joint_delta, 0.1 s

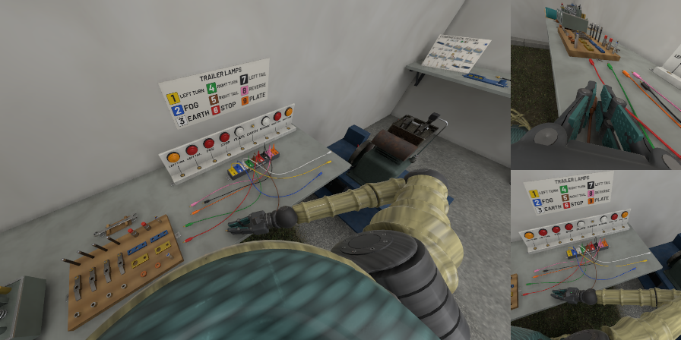R joints 29 71 101 137 -11 5 53, 422 -80 30, 36 87 -33, 93 -38 0, 11. Torso joints 701. Base. Head -26 49. Camera 120 -35 746, 59 -29 -76, -44 -90 0

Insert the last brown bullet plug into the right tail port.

R521512489511505501497489 B500500500 E501500
